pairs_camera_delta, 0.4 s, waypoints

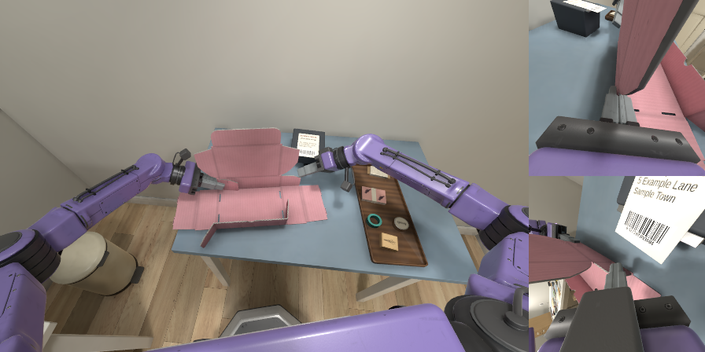R 126 -13 727, -77 29 57, 60 4 80, 0. L -147 28 727, 90 24 36, 3 80 -60, 5. Base. Head -8 53. Camera 634, 0 -60 -80

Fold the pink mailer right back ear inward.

R: position x=-40 y=+58 z=-22 rotation rx=-2.3 ry=+14.5 rz=+14.6 | L: position x=+0 y=+0 z=+1 rotation rx=+0.3 ry=+0.6 rz=+0.9 grip=-5 | base forward=+0 left=+0 turn_left=+0.0
